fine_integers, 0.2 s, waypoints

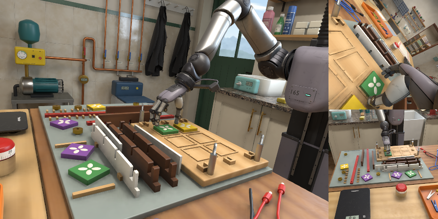R 572 -129 62, 3 -2 -100, 100 7 3, 61, tips 13 3 105, 18 76 105, 3 77 105, -9 34 55. Base. Camera 915 397 261, -51 -82 -25, -86 50 12
57182,-12911,6153,21177,22755,91,6082,1299,313,10456,1764,7607,10481,321,7703,10481,-860,3354,5508,0,0,0

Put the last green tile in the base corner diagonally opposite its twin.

57194,-12775,10077,21163,22734,106,6735,1295,-48,10455,1859,7962,10486,420,7943,10480,-860,3355,5498,1,1,1
